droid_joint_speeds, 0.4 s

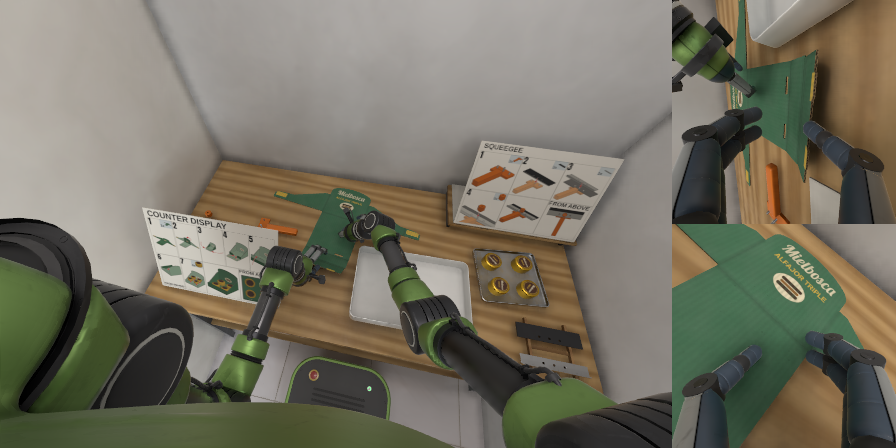R joints -23 25 50 37 -57 41, 654 64 30, 64 15 -75, 56 -76 33, 48, tips 0 -33 146, 12 31 147, -12 31 147. L joints -4 -16 108 7 -85 -14, 464 151 74, 69 -29 -66, -65 15 -75, 45, tips 0 30 145, 12 -32 147, -12 -32 147. Torso joints 751. Base. Head 12 58. Camera 97 15 922, 52 11 -85, 21 -98 0

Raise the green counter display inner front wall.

[0.00, 0.00, 0.00, 0.00, 0.00, 0.00, 0.52, 0.000, 0.000, 0.000, 0.000, 0.000, 0.000, 0.000, 0.000, 0.000, -0.01, 0.05, 0.04, 0.00, -0.09, 0.02, 0.67, 0.000, 0.004, 0.001, 0.000, 0.000, 0.000, 0.000, 0.000, 0.000, 0.000, 0.000, 0.000, 0.000, 0.00, 0.00]
